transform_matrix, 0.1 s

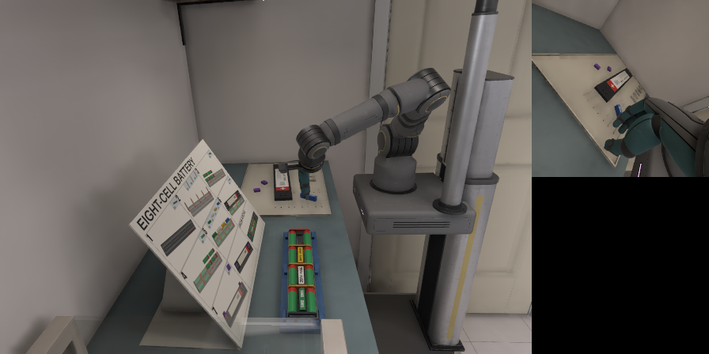R 355 190 946, -4 -1 -100, 11 -99 1, 21, tips 13 22 105, 18 56 106, 4 56 105. Base. Camera 373 1068 1389, 10 -91 -41, -100 -8 -6
matrix: 0.993 0.107 -0.043 0.355 0.107 -0.994 -0.012 0.190 -0.044 0.007 -0.999 0.946; gripper: 0.021; thumb: 0.013 0.022 0.105; index: 0.018 0.056 0.106; middle: 0.004 0.056 0.105
base: 0.000 0.000 0.000

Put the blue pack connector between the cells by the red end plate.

matrix: 0.994 -0.103 -0.031 0.353 -0.103 -0.995 -0.007 0.161 -0.030 0.010 -1.000 0.946; index: 0.018 0.057 0.106
